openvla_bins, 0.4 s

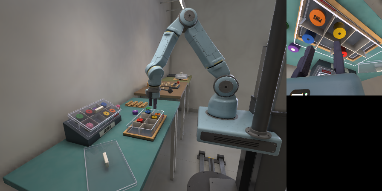R 63 61 793, 2 96 27, 40 24 -89, 44. Camera 375, -3 -96 -27

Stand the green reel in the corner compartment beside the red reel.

117 108 194 128 128 128 155
